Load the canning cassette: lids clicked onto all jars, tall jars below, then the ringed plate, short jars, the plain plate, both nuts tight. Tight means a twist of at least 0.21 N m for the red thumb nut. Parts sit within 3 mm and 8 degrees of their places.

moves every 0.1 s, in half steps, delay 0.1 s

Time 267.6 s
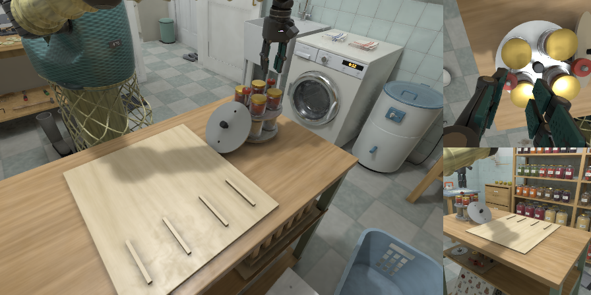C541 R547583453500600499403500477036e432521418

R511528509500484500500
R505518504
hold
hold
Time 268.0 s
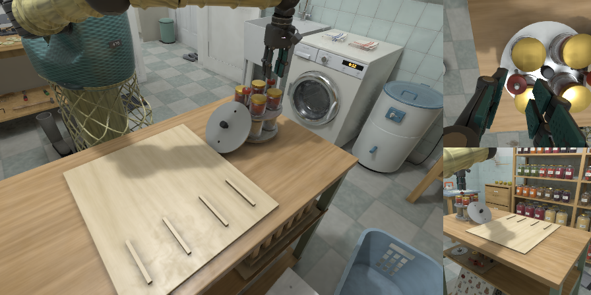C541 R548586454500600499405500470036e433524419

hold
hold
R502516501
R502532501
R502536501
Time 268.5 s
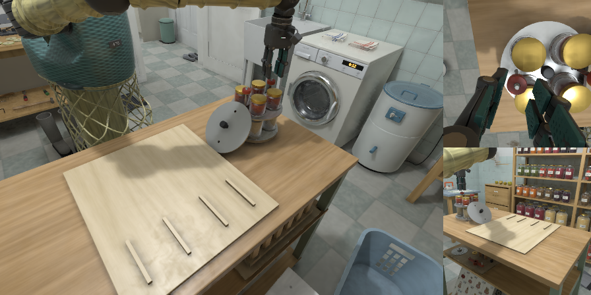C541 R548589455500600499405500470036e434526419

R500528500
R500514500
R500504500
hold
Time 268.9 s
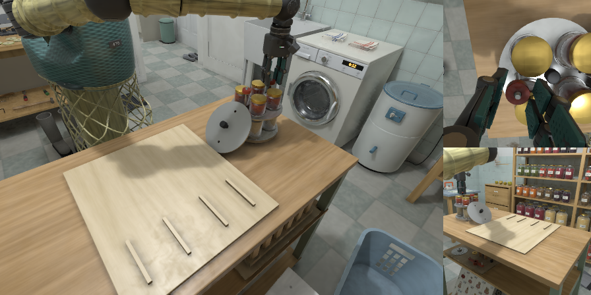C541 R548594455500600499405500470036e434527418

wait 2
R497500500500500500484
hold
R500498500
hold
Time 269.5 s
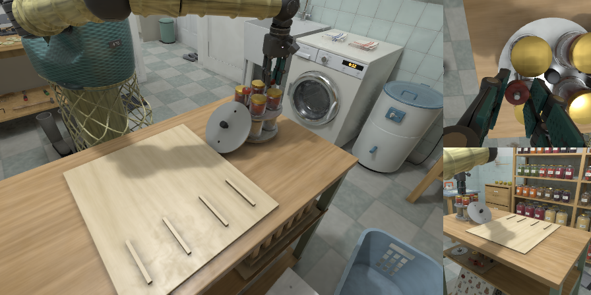C541 R548594454500600499405500470025e434527418

R499498502500504500500
R499498502500528500494
R499498502500556500500
R499498502500570500500
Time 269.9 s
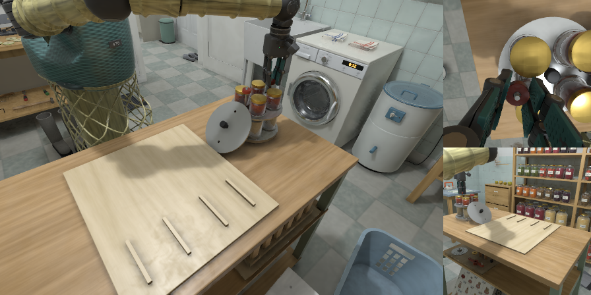C541 R548594454500600499401500483025e434527418

R499500502500568500500
R499500502501552498500
R499500502500536500500
R500500500500498500504
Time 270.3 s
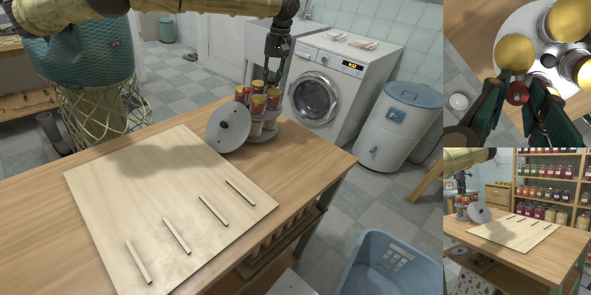C541 R548594454501600499403501524026e434525419

hold
hold
hold
hold
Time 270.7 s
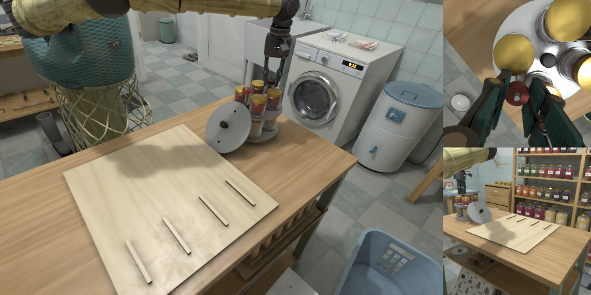C541 R548594454500600499402501521026e434525419

R499500502500518500500
R499500502500538500500
R499500502500542500500
R499500502500536500500
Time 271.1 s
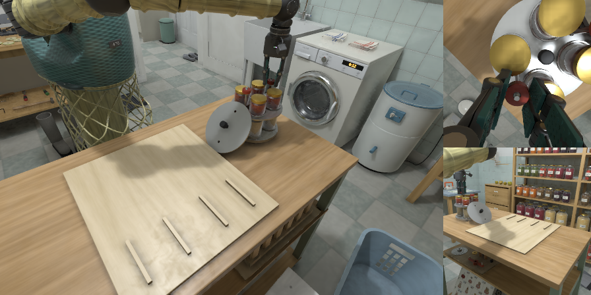C541 R548594454500600499407501538027e434524419

R500500503500522500500
hold
hold
R500500500500516500500
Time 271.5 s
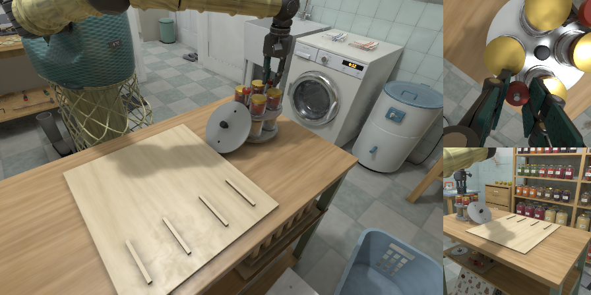C541 R548594454500600499412501547026e434524419

R500500500500530500500
R499500502500528500500
R499498502500522500500
hold
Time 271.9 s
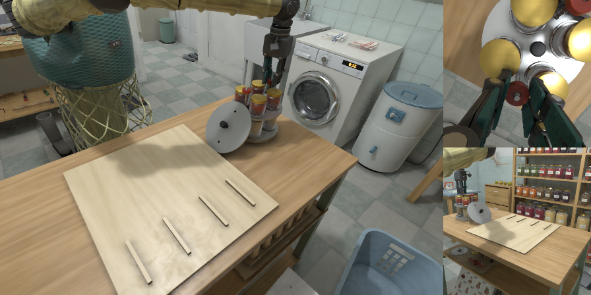C541 R548594454500600499422501563025e434523420

R499498502500504500504
hold
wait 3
R499498502500516500500
R499498502500530500500
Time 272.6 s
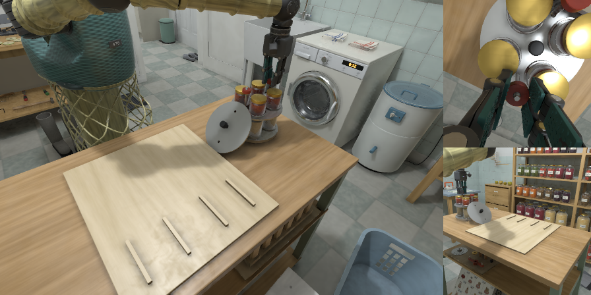C541 R548594454500600499424501565025e434522420

R499498502500530500500
R499498502501524498500
R499500502500516500500
hold
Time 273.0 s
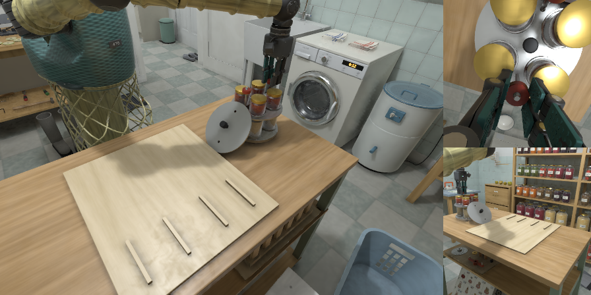C541 R548594454500600500437501577025e434522420

hold
R499500502500518500500
R499500502500530500500
R499500502500532500500
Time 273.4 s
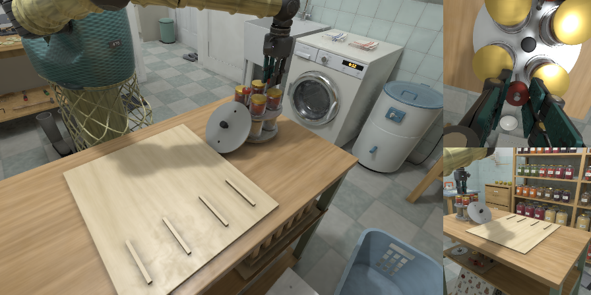C541 R548594454500600499443501582026e434521421

R499500502500526500500
R499500502500516500504
R499500502500510500500
hold
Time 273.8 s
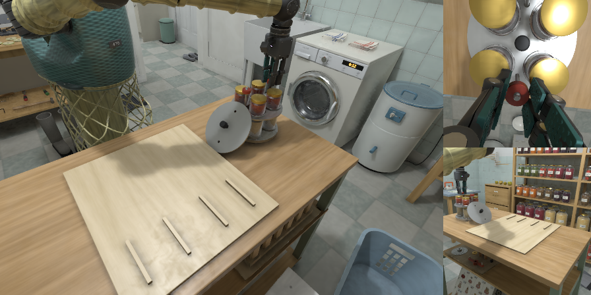C541 R548594454500600499453501588026e434521421

hold
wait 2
R499500502500506500510
hold
hold
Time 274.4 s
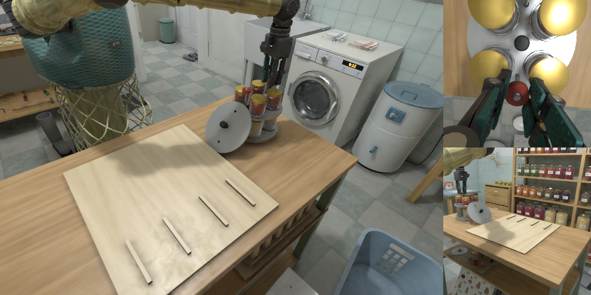C541 R548594454500600499454501589032e434520421

R500498500
R498488499500500500500
R495466496500494500500
R486452491500486500500
